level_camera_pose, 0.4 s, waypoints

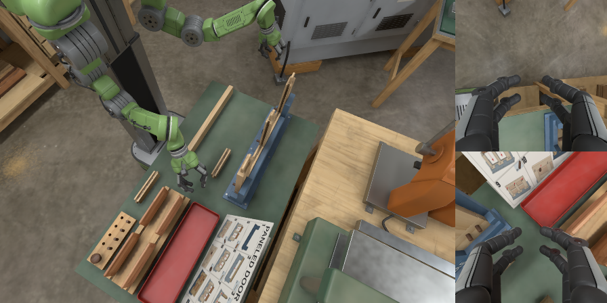R -108 852 263, 30 83 -47, -93 15 -33, 29, tips 18 -23 147, 18 22 146, -18 22 147, -18 -23 146. L 224 802 885, 34 94 10, 82 -25 -51, 34, tips 19 25 146, 18 -25 146, -18 -26 147, -18 25 147. Base. Camera 972, 1 91 42, 100 -1 0
R473713316530583453407515467029t500500500i500500500m500500500r500500500 L556701471534594510582475449034t500500500i500500500m500500500r500500500 B500500500

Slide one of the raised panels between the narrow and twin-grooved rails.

R457706308517594470402519505029i500499500
